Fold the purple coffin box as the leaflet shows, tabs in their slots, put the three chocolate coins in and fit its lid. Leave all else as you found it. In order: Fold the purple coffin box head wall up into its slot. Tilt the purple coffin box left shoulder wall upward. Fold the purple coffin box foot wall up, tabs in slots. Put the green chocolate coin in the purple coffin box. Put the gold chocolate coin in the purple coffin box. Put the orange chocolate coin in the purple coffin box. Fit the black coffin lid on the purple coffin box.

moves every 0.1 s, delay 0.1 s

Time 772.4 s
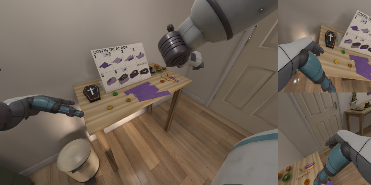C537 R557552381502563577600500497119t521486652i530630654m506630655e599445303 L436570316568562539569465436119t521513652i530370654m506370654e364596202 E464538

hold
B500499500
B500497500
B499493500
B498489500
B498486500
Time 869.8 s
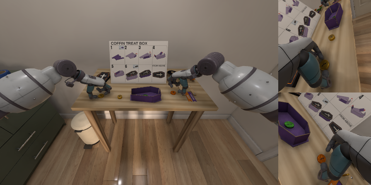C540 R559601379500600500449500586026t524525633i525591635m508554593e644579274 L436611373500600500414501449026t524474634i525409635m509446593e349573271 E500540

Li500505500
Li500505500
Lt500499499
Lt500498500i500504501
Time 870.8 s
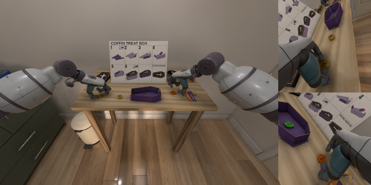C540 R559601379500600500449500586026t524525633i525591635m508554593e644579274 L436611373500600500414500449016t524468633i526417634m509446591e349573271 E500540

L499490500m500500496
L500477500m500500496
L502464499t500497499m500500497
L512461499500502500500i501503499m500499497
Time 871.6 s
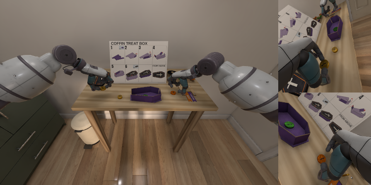C540 R559601379500600500449500586026t524525633i525591635m508554593e644579274 L445594373500600501411501455015t524467633i526418635m509445583e353569279 E500540

L550496498501510500500
L550497498501510500500
L549497498501510500500e528502527
L549497498502511500500e529499527
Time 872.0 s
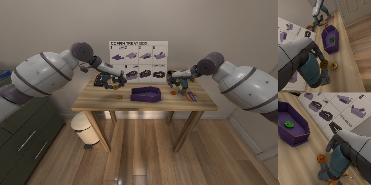C540 R559602379500600500449500586026t524525633i525591635m508554593e644579274 L466592372499600503405500468015t524467633i526418635m509445583e364572290 E500540

L549497498502510500500
L550496498502510500500
L549497498501510500500
L548498498501510500500
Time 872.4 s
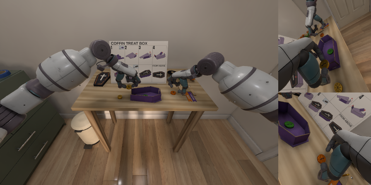C540 R559602379500600500449500586026t524525633i525591635m508554593e644579274 L486591371499600505402500483015t524467633i526418635m509445583e377572301 E500540

L546498498502509500500
L539501499502507500500
L529507499e519501510
L516509499t501498500
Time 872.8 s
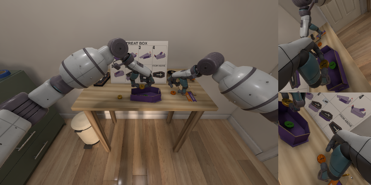C540 R559602379500600500449500586026t524525633i525591635m508554593e644579274 L505590370500600507400500495015t524467633i526418635m509445583e391573310 E500540

L506505500
hold
hold
hold
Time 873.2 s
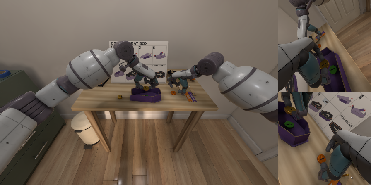C540 R559602379500600500449500586026t524525633i525591635m508554593e644579274 L509593370500600507400500496015t524467634i526418635m509445583e394573311 E500540

L500507500
L500515500
L499524500
L500526500
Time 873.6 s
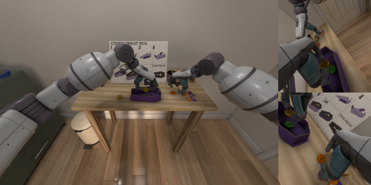C540 R559602379500600500449500586026t524525633i525591635m508554593e644579274 L509597370500600507400500496015t524467634i526418635m509445583e393575311 E500540

L500523500
L500518500
L500512500
L500509499
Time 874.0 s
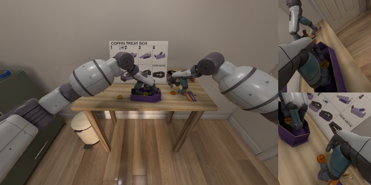C540 R559602379500600500449500586026t524525633i525591635m508554593e644579274 L509606370500600507400500496015t524467634i526418635m509445583e393579309 E500540

hold
L500502500
hold
L500500500
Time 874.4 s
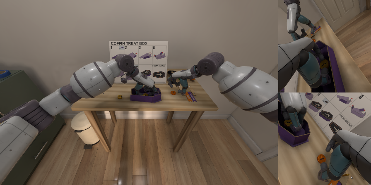C540 R559602379500600500449500586026t524525633i525591635m508554593e644579274 L509607370500600507400500496015t524467634i526418635m509445583e393581308 E500540

Lt500498499
L500500500t500499500i500501500
L500501500t500501500i500499500
L500500500
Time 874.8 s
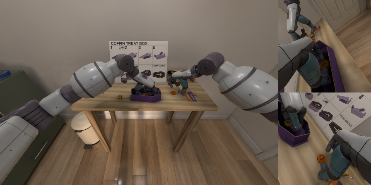C540 R559602379500600500449500586026t524525633i525591635m508554593e644579274 L509607370500600507400500496016t524467634i526418635m509445583e393581308 E500540

L500498500t500501500i500499500
L500491500t500502500i500499500
L500483500t500504500i500497500
L500474500t500504500i499496500
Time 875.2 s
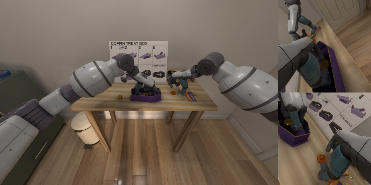C540 R559602379500600500449500586026t524525633i525591635m508554593e644579274 L509605370500600507400500496018t524469634i526416635m509445583e393580308 E500540

L500467500t500502500m500500503e500482507
L499462500500499500500m500501506e500478508
L497462500500497500500m500500507e499479507
L492475502499491500500m500500506
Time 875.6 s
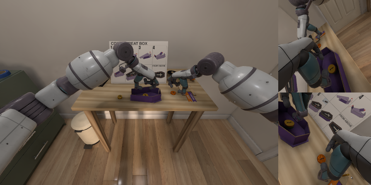C540 R559602379500600500449500586026t524525633i525591635m508554593e644579274 L509592370500600508400500495023t524472634i525412635m509446587e393574311 E500540

L485491504499485499500t500499500m500500504
L480500505499481499500m500500503
L479501504499480499500
L480499504499480499500
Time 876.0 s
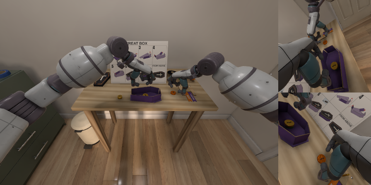C540 R559602379500600500449500586026t524525633i525591635m508554593e644579274 L503587372499600506404501474022t524471634i525412635m509446592e388571309 E500540

L480500504500480499500
L480500504500480499500
L480501504499480499500
L480500505499480499500e484497490
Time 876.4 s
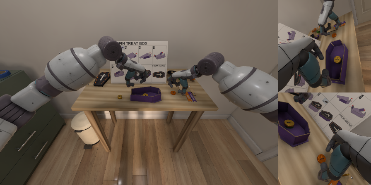C540 R559602379500600500449500586026t524525633i525591635m508554593e644579274 L494587373499600505415502447022t524471634i525412635m509446593e381571304 E500540

L481500504499481499500
L485499503500485499500
L489500502500489499500
L489500503500489500500
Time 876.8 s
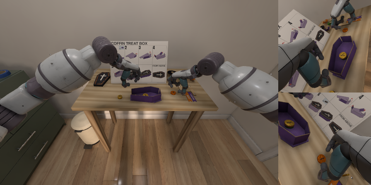C540 R559602379500600500449500586026t524525633i525591635m508554593e644579274 L488587375500600503430502428022t524471634i525412635m509446593e376570301 E500540

L487500503499487500500
L484500503499485500500
L483500504500483499500
L482500504500483499500
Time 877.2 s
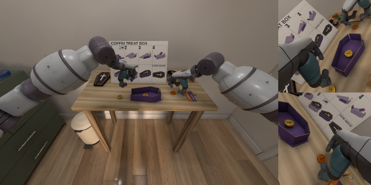C540 R559602379500600500449500586026t524525633i525591635m508554593e644579274 L482587376500600502446502416022t524471634i525412635m509446593e373570299 E500540

L482500504499483499500
L483500503499483500500
L485500503499485500500e496496498
L488500503500488500500
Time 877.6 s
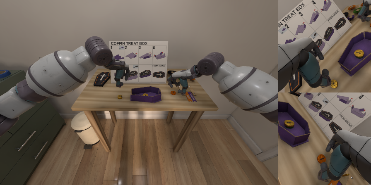C540 R559602379500600500449500586026t524525633i525591635m508554593e644579274 L474587377501600501468501405022t524471634i525412635m509446593e371571297 E500540

L491500502500491500500
hold
hold
hold
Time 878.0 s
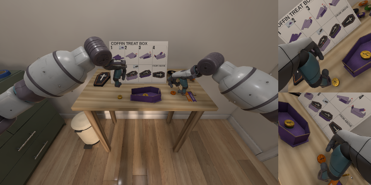C540 R559602379500600500449500586026t524525633i525591635m508554593e644579274 L472587378502600501478501403022t524471634i525412635m509446593e370570296 E500540

R499507502
R499515504
R499520504
R499518503 L500500501
R500514501
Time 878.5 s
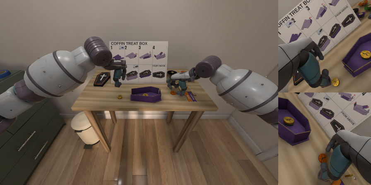C540 R558607380500600500449500586026t524525633i525591635m508554593e643581274 L472587378501600501478501403022t524471634i525412635m509446593e370570296 E500540

R500510500
R500505500
R500503500
Ri499501501
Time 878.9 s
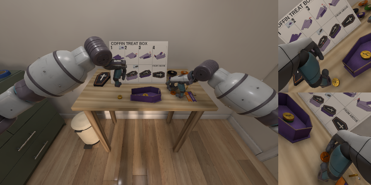C540 R558611380500600500449499586026t524525633i525590634m508554593e643583273 L472587378501600501477501403022t524471634i525412635m509446593e370570297 E500540

hold
Rt500502500i500499501
Rt500505500i500496501
hold
Rt500504500i500495500
Rt500503500i500495500 L500500500
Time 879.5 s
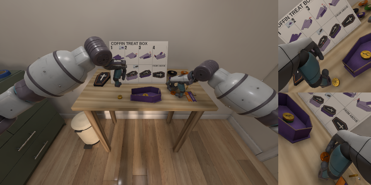C540 R558611380500600501449499586021t524530633i525587635m508554593e643583273 L472587378501600501477501403022t524471634i525412635m509446593e370570297 E500540

hold
Rt500502500i500496501
Rt500502500i500496501
Rt500499500i500499500
Rt500500499i500499499m500500497
Rm500499496
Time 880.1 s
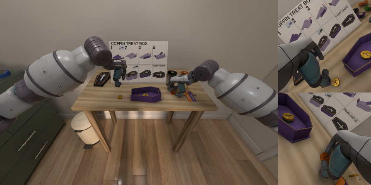C540 R558611380500600501449499586016t524532633i526583635m508554593e643583273 L472587378501600501477501403022t524471634i525412635m509446593e370570297 E500540

Rt500503500i500497500
R500500500m500500496 L499500500500499500500
R500493500t500502500m500500496 L496500501500496500500
R500484500m500500496 L493500502500493499500
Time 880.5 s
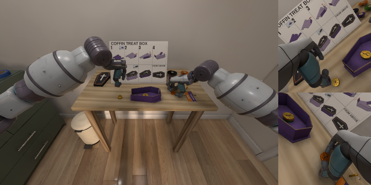C540 R558611380500600500449500586015t524532633i526582635m508554589e643583273 L471587378501600501478501402022t524471634i525412635m509446593e370570297 E500540

R500470500 L488500503501488499500
R497462499500499500500t500503499i500497499m500501498 L484500503501484499500
R489463498500493499500 L481500503501482499500
R480474495500487499500 L480500503501481499500
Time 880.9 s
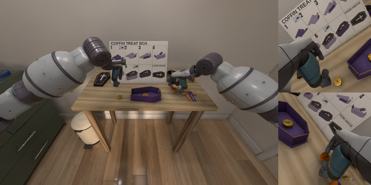C540 R558600380500600500449499586015t524533633i526582635m508554584e642579275 L467587379503600502494502400022t524471634i525412635m509446593e369571296 E500540

R475485495501483499500 L480500504501480499500e499498500
R473493495501481500500 L481500504501480499500
R473497494501481500500 L481500504501481500500
R473498494501481499500e488500514 L481500504500481500500
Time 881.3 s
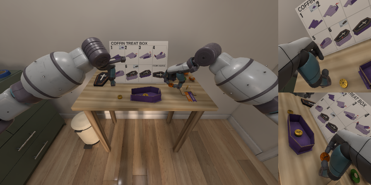C540 R549592378501600502431499573015t524533633i526582635m508555584e639578282 L459587381504600504522503402022t524471634i525412635m509446593e368570295 E500540

R473497494501482499500e487499515 L481500504500480499500
R472496495501482500500e485500516 L480499504501480499500
R473498495501481500500 L480501504501481499500
R473497495501481500500 L480500504501481500500
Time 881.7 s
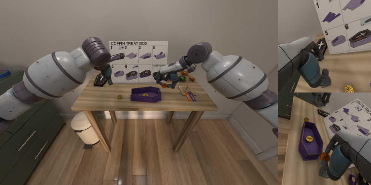C540 R537591376501600504415499552015t524533633i526582635m508555584e633578288 L451587382504600506548503412022t524471634i525412635m509446593e369571296 E500540

R473497494501482499500 L481501503500481500500e502495504
R473497494501482499500 L481500504501480499500e499483505
R473497494501481499500 L481499504501480499500e495475504
R473497494501481500500 L480499504501481499500e494472504
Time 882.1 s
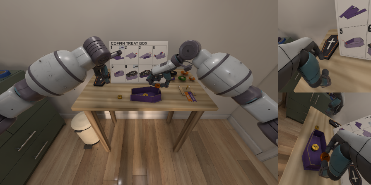C540 R526590373501600506404499527015t524533633i526582635m508555584e625579295 L442587384504600508570503429022t524471634i525412635m509446593e370569297 E500540

R473499494501483500500 L481500503500481499500e495472504
R474500495500485499500 L481500504500481499500e497474504
R477504496500490499500 L481499504500481499500e497469504
R482509496 L480500504500480499500e497465504
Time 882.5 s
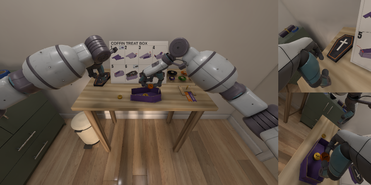C540 R515589371500600507400500503015t524533633i526582635m508555584e616579302 L434587386503599510587502451022t524471634i525412635m509446593e368558298 E500540

R490508497500499501500 L480499504501480499500e497463503
L481499505501481499500e501468504
L482499513500482499500e507470508
L484500524500483499500e513471512
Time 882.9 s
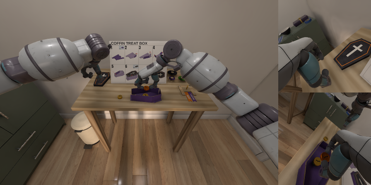C540 R510592370500600507400500498015t524533633i526582635m508555584e613580303 L426587388502599512597501477022t524471634i525412635m509446593e367544299 E500540

L489500537500489499500e521466517
L494501545500495500500e527466520
L498501548e530478521
L500506544e529496520
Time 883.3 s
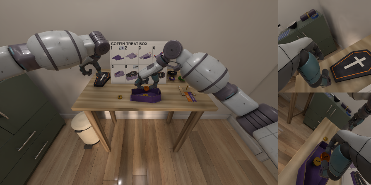C540 R510592370500600507400500499015t524533633i526582635m508555584e614580303 L421588401501599511600500494022t524471634i525412635m509446593e374531306 E500540

L501512532501500500500e521506514
L500517518e512508508
L500513508
hold
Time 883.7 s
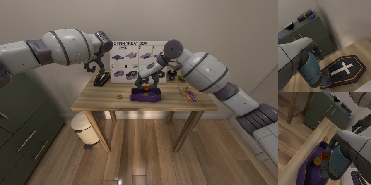C540 R510592370499600507400500498015t524533633i526582635m508555584e613580303 L421592415501599511600500495022t524471634i525412635m509446593e384531312 E500540

hold
hold
R500507501
R500514502
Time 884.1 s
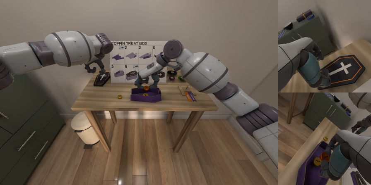C540 R510592370499600507400500499015t524533633i526582635m508555584e613580303 L421593416501599512600500495022t524471634i525412635m509446593e384531312 E500540

R501521501
R501522500500499500500
R500519499
R499514500
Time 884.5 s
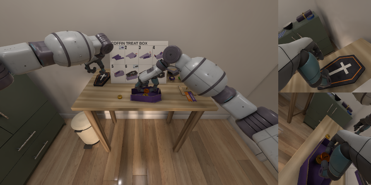C540 R510600371499600507400500498015t524533633i526582635m508555584e614584301 L421593415501599512600500495022t524471634i525412635m509446593e384531312 E500540

R500510500
R500508500
R500504500t501501500i501496499m500500499
R500502500
